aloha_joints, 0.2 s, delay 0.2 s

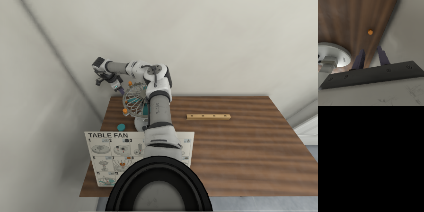R joints 5 93 -106 68 -96 86 -53, 834 236 116, 14 -26 -96, 90 44 1, 36. Torso joints 676. Base. Head 0 52. Camera 246 0 701, 62 0 -78, 0 -100 0
[0.086, 1.624, -1.843, 1.179, -1.668, 1.507, -0.919, 0.33, 0.676, 0.000, 0.000, 0.000, -0.001, 0.900]

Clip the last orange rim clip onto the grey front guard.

[0.036, 1.584, -1.871, 1.101, -1.692, 1.477, -0.990, 0.33, 0.676, 0.000, 0.000, -0.001, -0.003, 0.898]
